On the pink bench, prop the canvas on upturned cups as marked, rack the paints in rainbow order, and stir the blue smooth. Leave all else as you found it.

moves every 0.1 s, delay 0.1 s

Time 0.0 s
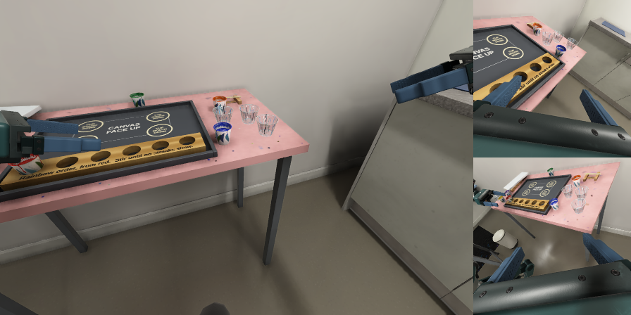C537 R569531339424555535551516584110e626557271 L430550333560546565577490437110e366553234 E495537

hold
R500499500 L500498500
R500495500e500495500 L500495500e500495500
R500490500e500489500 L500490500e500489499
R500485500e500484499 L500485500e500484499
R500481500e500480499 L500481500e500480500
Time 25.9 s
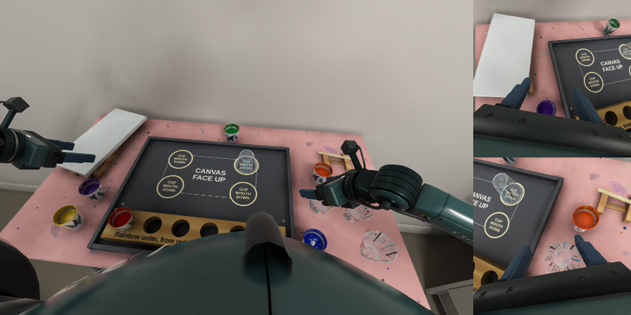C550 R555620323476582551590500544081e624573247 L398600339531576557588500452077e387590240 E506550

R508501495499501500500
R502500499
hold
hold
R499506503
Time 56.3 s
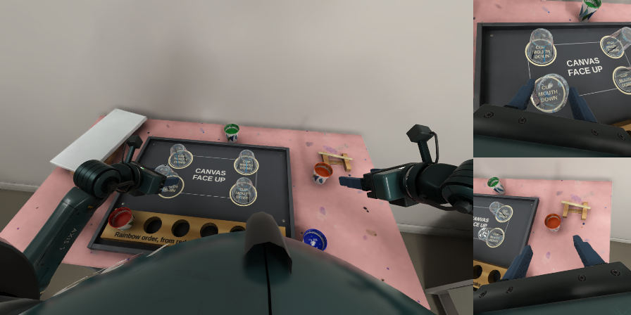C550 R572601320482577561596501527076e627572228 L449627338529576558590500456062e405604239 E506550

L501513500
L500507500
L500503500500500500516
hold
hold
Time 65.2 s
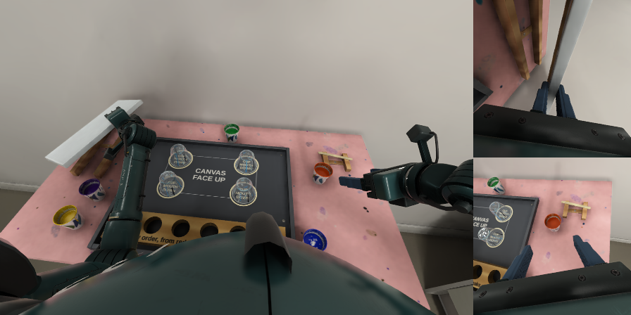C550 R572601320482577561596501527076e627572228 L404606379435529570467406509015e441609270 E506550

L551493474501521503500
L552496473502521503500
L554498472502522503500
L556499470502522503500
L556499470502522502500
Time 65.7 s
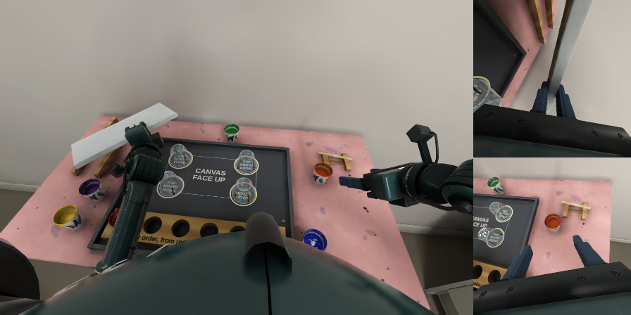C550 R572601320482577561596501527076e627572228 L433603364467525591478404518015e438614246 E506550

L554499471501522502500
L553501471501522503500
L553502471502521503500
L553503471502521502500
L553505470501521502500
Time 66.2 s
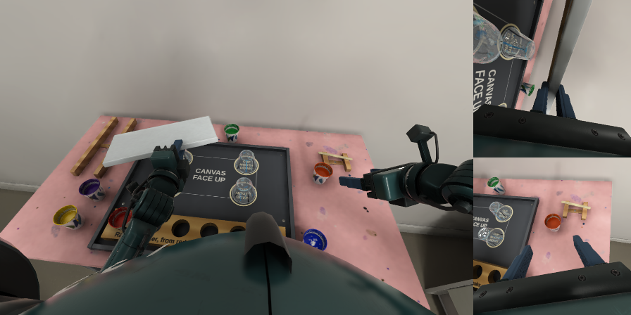C550 R572601320482577561596501527076e627572228 L463603347505521598491403522015e428612230 E506550

L551510470501521502500
L547514472501519502500
L533512480501514502500
L519508489501508501500
L508504495
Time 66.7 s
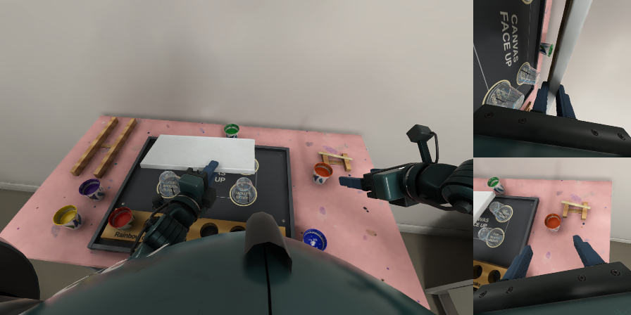C550 R572601320482577561596501527076e627572228 L486609334535521591502402521015e421609226 E506550

hold
hold
hold
L500503500
L500507500501501500500
L500511499
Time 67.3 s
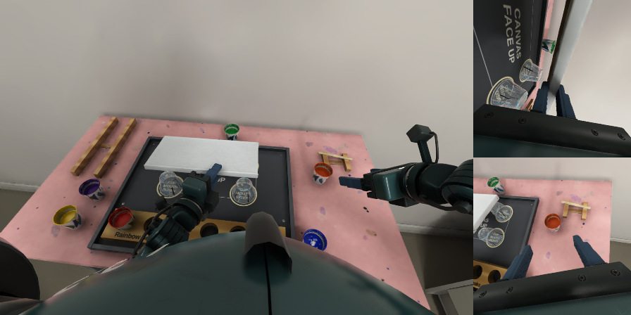C550 R572601320482577561596501527076e627572228 L487611333537520591502402521015e421609225 E506550

L500512499500501501500
L500510499
L500507500500501500510
L500504500500500499509
L500503500500500500524
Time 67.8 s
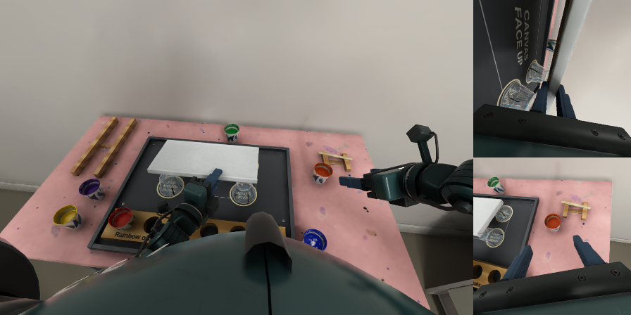C550 R572601320482577561596501527076e627572228 L487615333538520590503402521021e421609223 E506550

L501501501
L500501501500500500529
L500501501
L500502501500500500535
hold
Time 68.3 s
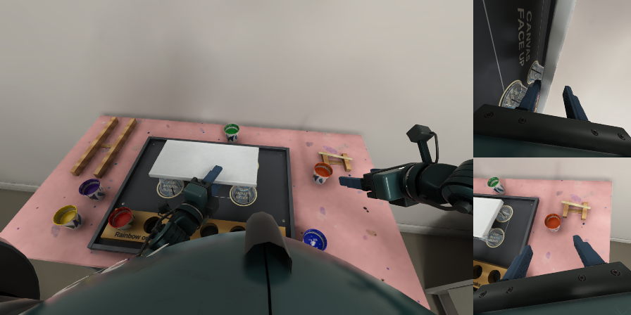C550 R572601320482577561596501527076e627572228 L487616333538520590502402521047e422609223 E506550

L500501499500500500527
L498499495
L495498489
L493497483
L492496481
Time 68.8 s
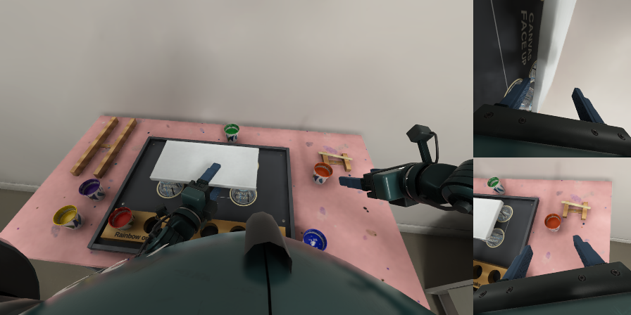C550 R572601320482577561596501527076e627572228 L486616330538520590502402521078e421608221 E506550

L493496485
L496497490
L498499496
L499500499
L500500500
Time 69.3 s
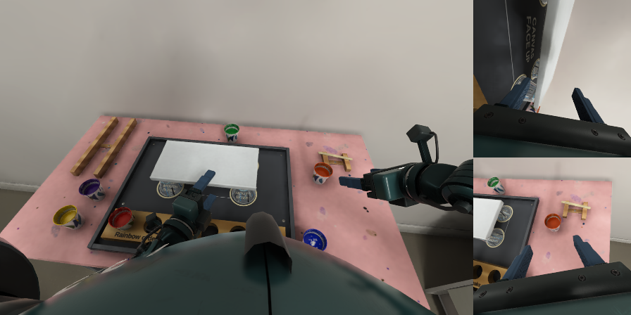C550 R572601320482577561596501527076e627572228 L484615324538520590503402521078e419605213 E506550

hold
R500501501501500500497 L500498500501500501494
R499506508501501500496 L496490501505501502500
R497512517 L491481502510503503500
R494520529500501500497 L485469504517506507500
R492527538 L480459505522509510500
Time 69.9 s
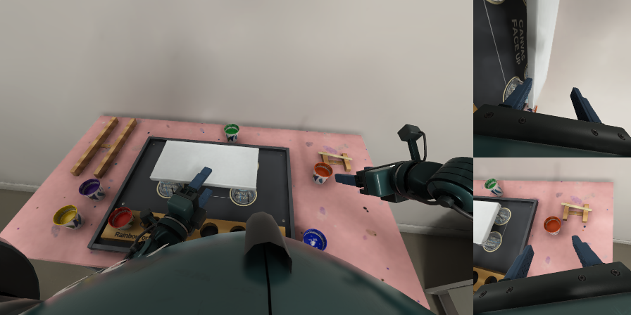C550 R570606328483576562597500526069e622580233 L480606325541508591510401505072e415603213 E506550

R491529541500502499497 L478461505523511512500
R491528539 L479467504523513514500
R493521529501501500500 L479473503522514517500
R496513518 L479477503520514520500
R499506508 L481482502518514522500
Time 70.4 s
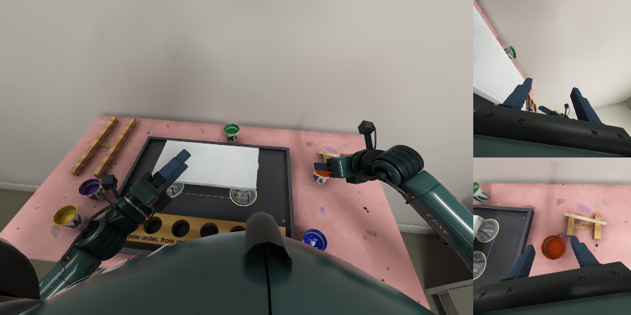C550 R566619345485576563597500524066e611591246 L468589327564490576534415460072e396594219 E506550

L483486501516514523500
L484489501513515525500
L484492501510515526500
L485495502509514527500
L486497501509513528500
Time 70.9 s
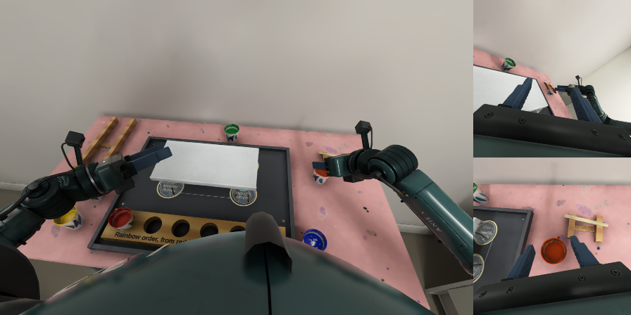C550 R566619346485576563597500524066e611591246 L460583327582507556551446433072e379578230 E506550

L485497501508511527500
L483497502508510526500
L479497503509510527500
L473497505510508528500
L463497508510505529500
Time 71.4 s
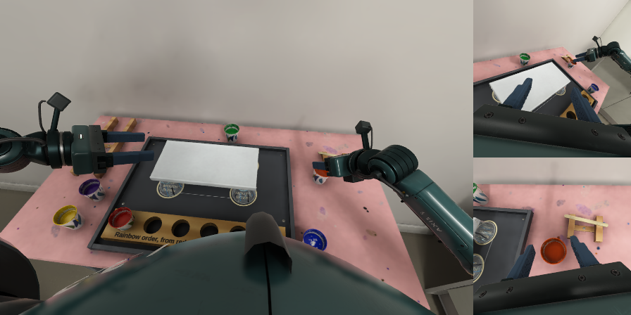C550 R566619346485576563597500524066e611591246 L450582328579543543553488416072e368553240 E506550

L453497510507502530500
L449501510502497530500
L449506510497492528500e499498503
L452510510493485521500
L454513509490479513500
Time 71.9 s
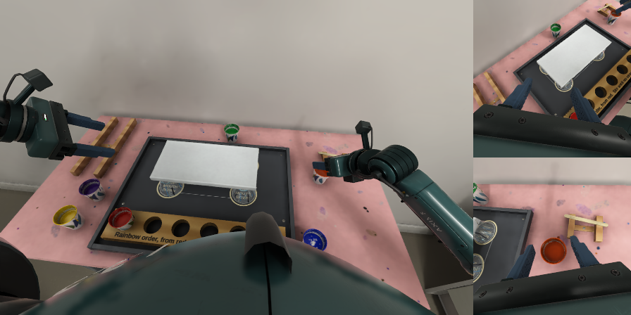C550 R566619346485576563597500524066e611591246 L421583334540578548557521420072e367550240 E506550

L458517508490476503500
L463521508493475494500
L466528507497478488500
L470532507501483486500
L479526506503490489500
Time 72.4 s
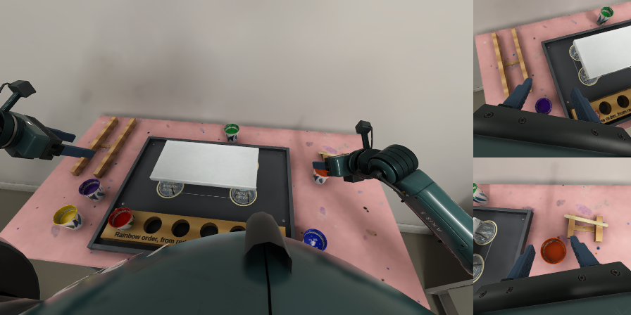C550 R566619346485576563597500524066e611591246 L401596338529580553585504448072e368554236 E506550

L489517504503495494500
L496508501
hold
L500499500500500500500
hold
R500501501500500500497
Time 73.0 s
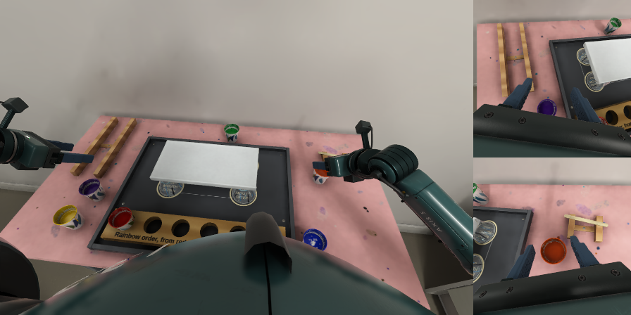C550 R566619346485576563597500524066e611591246 L398601339531577556588500452072e369557234 E506550

R499506503500500500496
R497512505
R497518507499501500497
R497522507
R498520503500500500497
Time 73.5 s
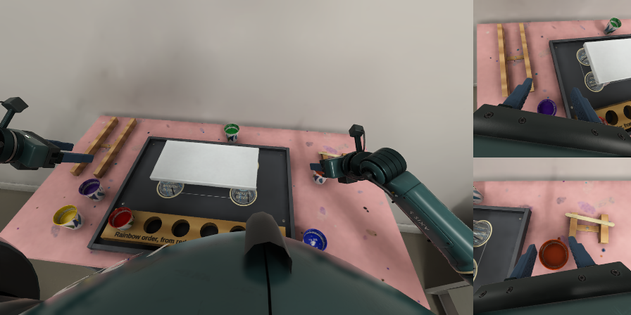C550 R565625348485577563597500523059e608593247 L398600339531577556588500452072e369557234 E506550

R500514500
R500507500500500500497
hold
R500500500500500500497
hold
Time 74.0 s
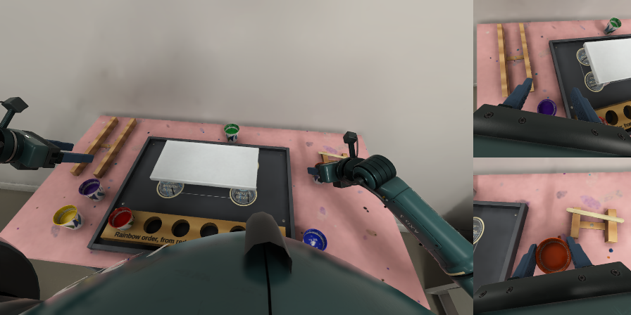C550 R565631349485577563597500523052e606595247 L398600339531577556588500452072e369557234 E506550

hold
hold
R500500500500500500497
R500500500500500500496
hold
hold
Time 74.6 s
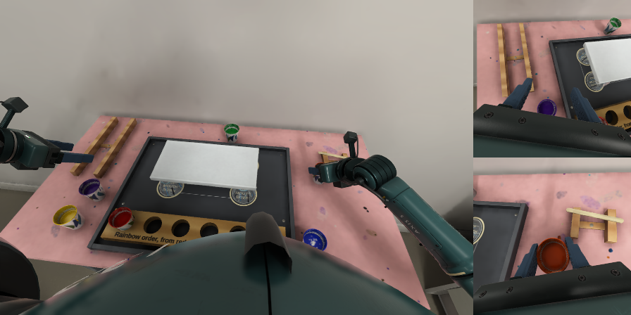C550 R565631349485576563597500523047e606595247 L398600339531577556588500452072e369557234 E506550

hold
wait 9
R500494500 L497505492500500500493e502503493
R499486500 L494512481499501500500e506512481
R494475499500499500500 L489521464499503500500e515527466
R486469496500497500500 L485528452499505501500e524536455
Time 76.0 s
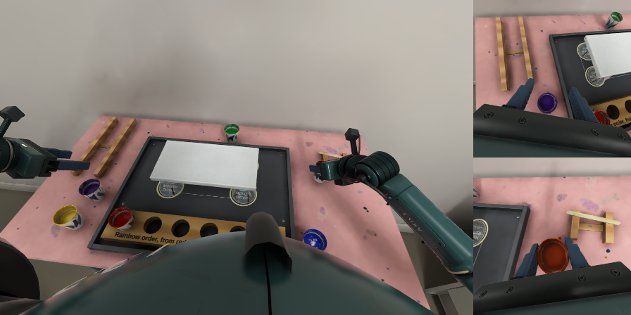C550 R564625348485577562597500524047e607594248 L395606331532577555587500450065e372563225 E506550

R475466492500494500500 L484532447498505501500e529532454
R465466489500491500500 L486530450497504501500e529525460
R458472487500490500500 L490521464498503501500e524519474
R454480485500489500500 L494512480499502501500e514511486
R450486484500488501500 L497506492e505503495
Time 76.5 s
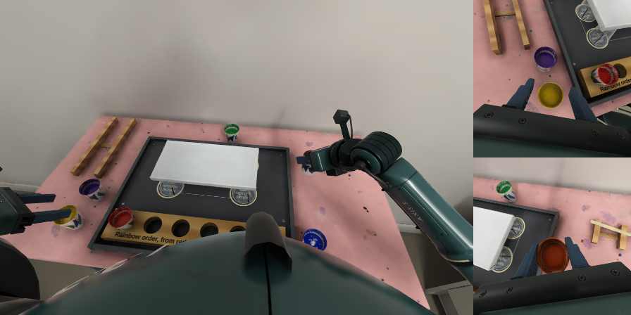C550 R547610343476577560593500537047e606593254 L389618309533579551583500445065e385575208 E506550

R448491483500488501500 L499502497e501500499
R449495483500488500500
R451497484500488500500
R450498483500488500500
R448499482500488500500
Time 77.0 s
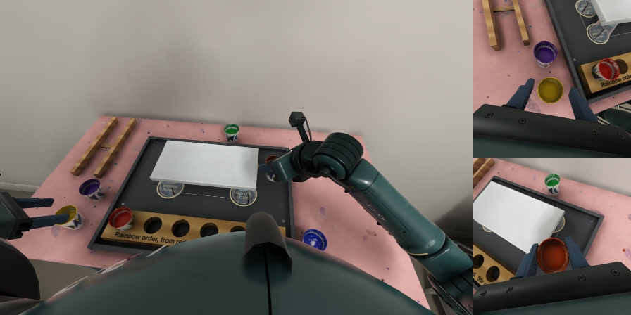C550 R519606333463577553582500557047e595597262 L388619308533580550583500445065e386576206 E506550

R447500482500487500500
R447500482500487501500
R448500481500487501500
R448500481500487500500
R450500482500488500500
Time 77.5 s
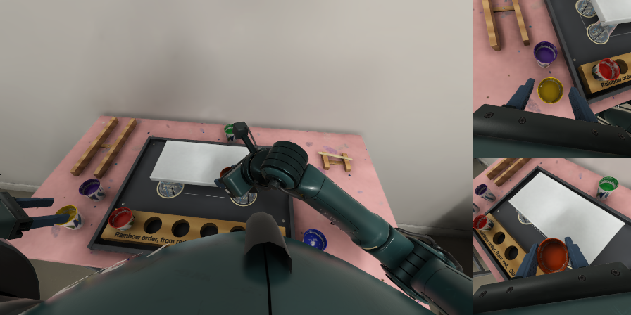C550 R487606322450576541564500577047e575599272 L388619308533580550583500445065e386576207 E506550

R452500483500489500500e466501509
R451501483500488500500e465500508
R449503482500487500500
R448505481499487501500
R449506481499488501500
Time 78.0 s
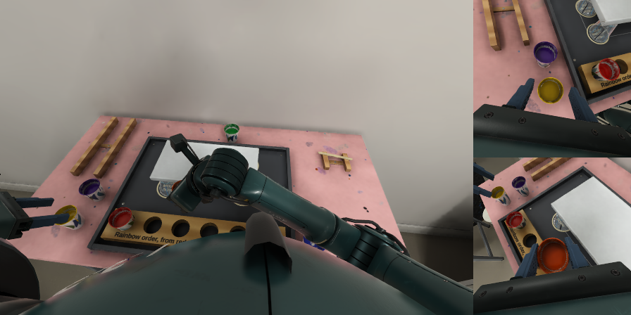C550 R459608312442577528544500590047e556598277 L388619308533580550583500445065e386576207 E506550

R452510482500488500500
R458515484500489500500e476490507
R471519489500493501500e487493506
R484520494500496501500
R494517498
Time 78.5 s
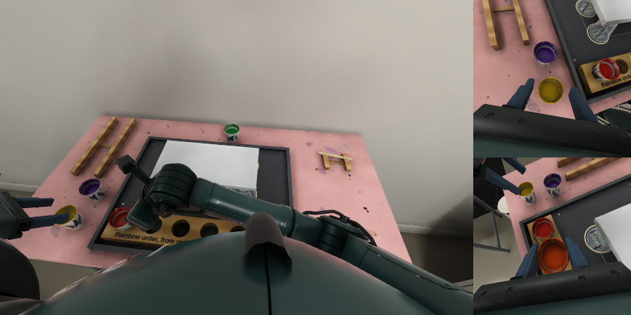C550 R440616305438577518529500596047e544595279 L388619308533580550583500445065e386576207 E506550

R498511499
R500506500
hold
hold
hold
L502506503500501500497
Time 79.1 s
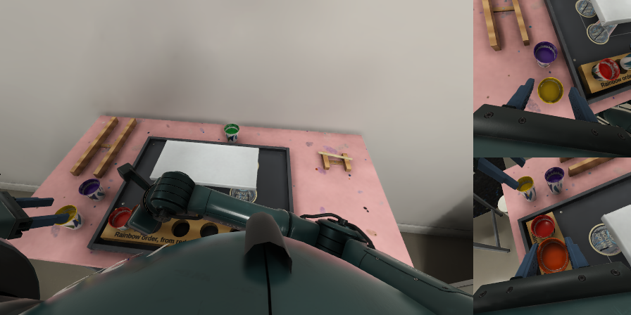C550 R439619305438576518528500596047e544596278 L388619308533580550583500445065e386576207 E506550

L504512506
L505518507499500500497
L506522506
L504520504500500500497
L502515502
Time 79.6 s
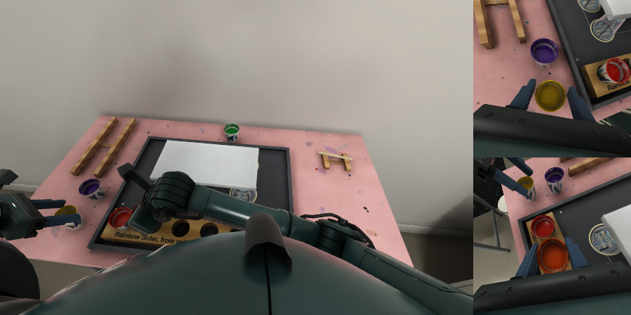C550 R439619305438576518528500596047e544596278 L391628311534580549583500444056e386578210 E506550

L500508500500500500497
hold
L500500500500500500497
hold
hold
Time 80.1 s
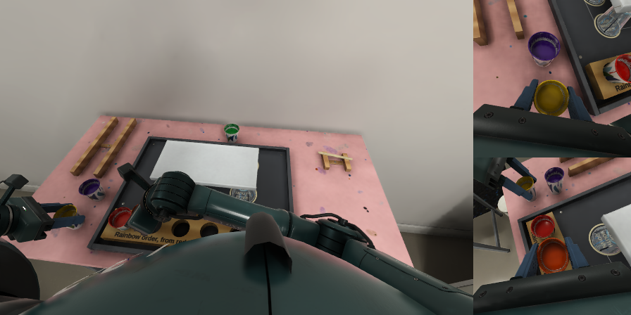C550 R439619305438576518528500596047e544596278 L391631311534580549583500444051e386579210 E506550

hold
hold
L500500500500500500497
L500500500500500500496
hold
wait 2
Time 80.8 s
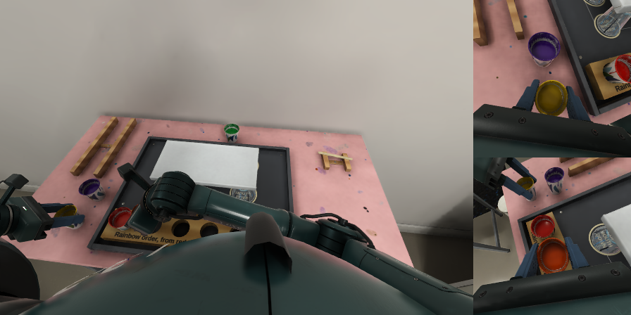C550 R439619305438576518528500596047e544596278 L391631311534580549583500444047e386579210 E506550

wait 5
L500500500500500500497
L500500500500500500496
L500500500500500500509
L500500500500500500497
hold
hold
hold
hold
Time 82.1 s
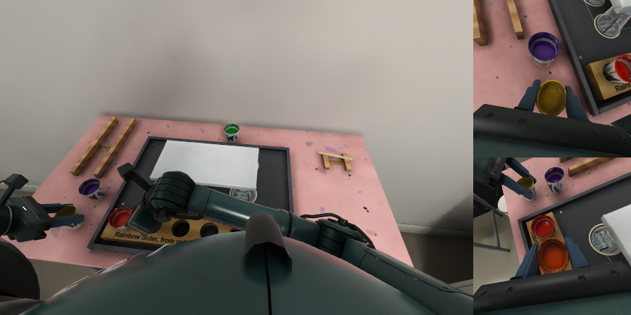C550 R439619305438576518528500596047e544596278 L391631311534580549583500444044e386579210 E506550

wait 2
R501503499
R501507499
R501513499
R501518499
R501518499
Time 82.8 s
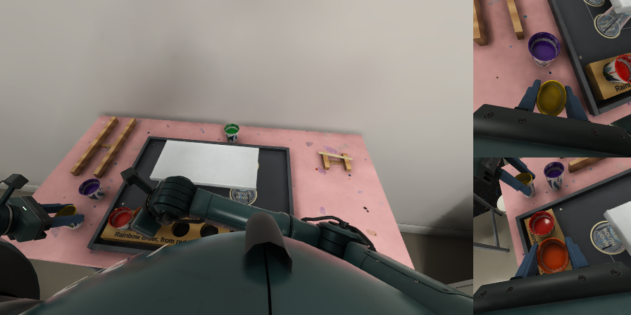C550 R440624304438576518529500596047e545597276 L391631311534580549583500444043e386579210 E506550

R501514499
R500508500
R500504500500500500517
hold
hold
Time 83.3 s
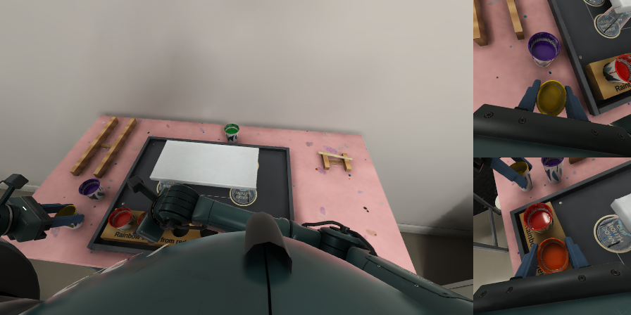C550 R440629304438576518528500596057e546598275 L391631311534580549583500444043e386579210 E506550

hold
hold
hold
R501492500 L500494500
R504483500 L501486500
R513475501500502500500 L508475499500503500500
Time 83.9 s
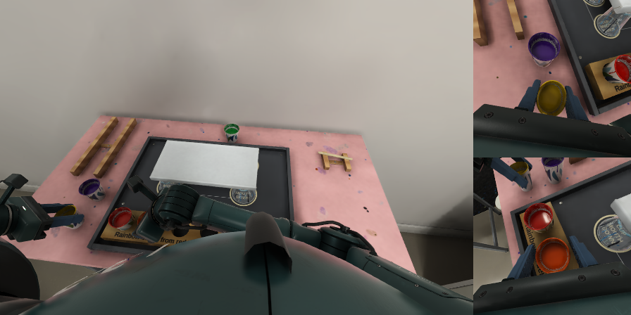C550 R440626304438576518529500596064e546598276 L391629311534580549583500444043e386578210 E506550

R525472503500505500508 L517467498500506500500
R540477508500508500500 L530468497500510500500
R553485511500511500500 L541474496500514500500
R560491513500513500500 L549483494500517499500
R562493514500514500500e545505486 L554491493500518499500
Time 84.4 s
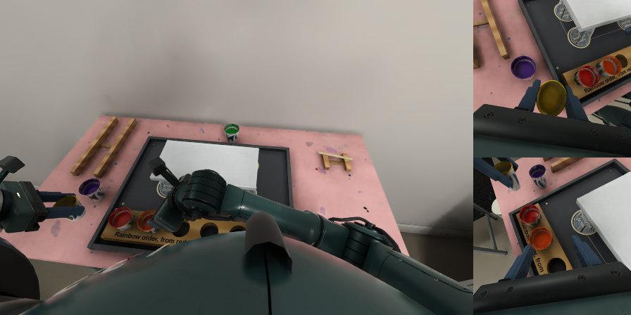C550 R461615308441576527542500591072e564599276 L406614309542580542571500430043e382574211 E506550

R563493514500514499500 L555496493500519500500
R563493514500514499500 L554498493500519500500
R563493514500514500500 L552499493500518499500
R563493514500515500500 L551500494500517499500
R563494514500515499500 L552500494500518500500
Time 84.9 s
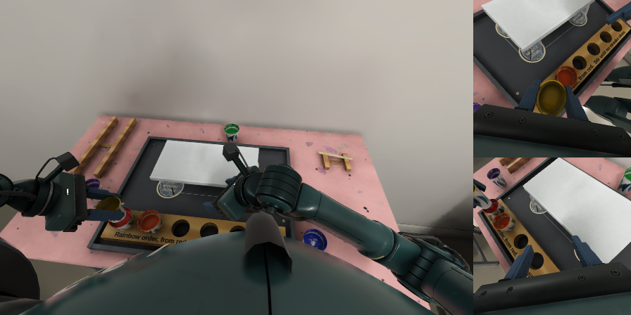C550 R495610315450576542564500576072e590597266 L436612306554580525543499410044e376571224 E506550

R563493514500514499500 L553500493500519500500
R560493513500513500500 L549501493500517499500
R559493512500513500500 L545502494500515499500e512523537
R560494512500513500500 L536507496501512500500
R562493513500514500500 L525514497501509499500
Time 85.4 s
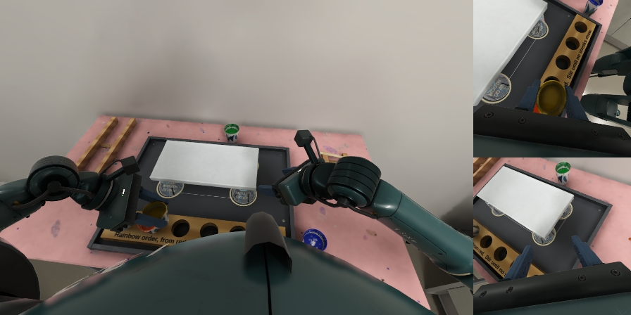C550 R526607322462576552581500559072e607590256 L461613302559580508515499401044e376574244 E506550

R563493513500514499500 L513515498500505499500
R562492513500513499500 L504511500
R560492512500513500500 L500506500
R556493511500513500500
R542495508500510500500
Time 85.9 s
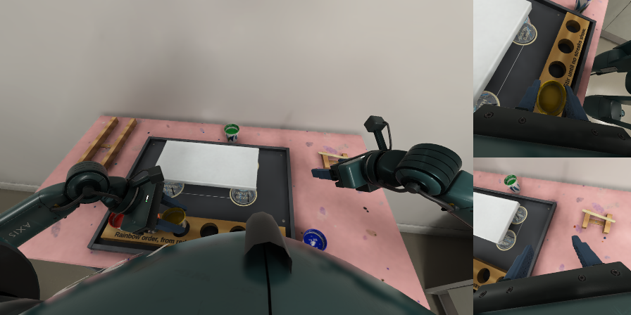C550 R560603329477577560593500537072e624575242 L468619301560580503506500400043e381582247 E506550

R526497505500506500500
R513499503
hold
hold
hold
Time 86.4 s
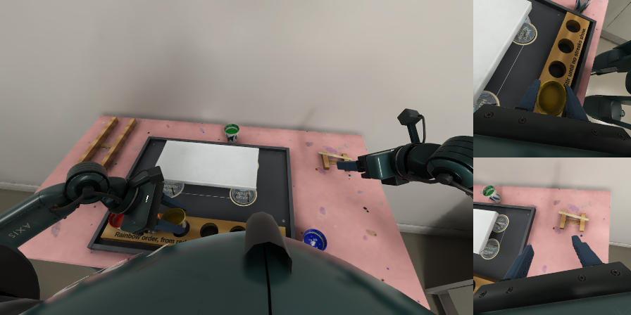C550 R573601332483577562596500527072e628569238 L468619301560580503506500400043e381582247 E506550

hold
hold
R499500499
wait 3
L501504501
L501509501
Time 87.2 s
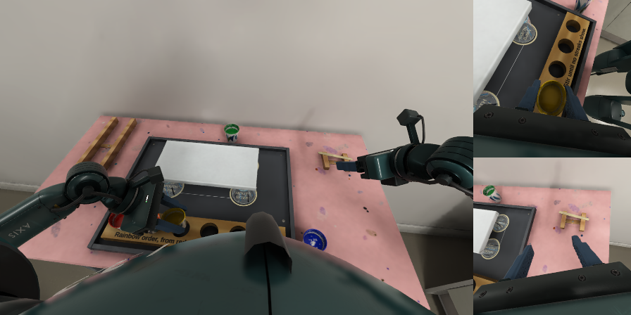C550 R573601331483577562596500527072e628569238 L468620301560580503506500400043e381582247 E506550

L501514501500500501500
L501517501
L501517501
L500515500
L500509499
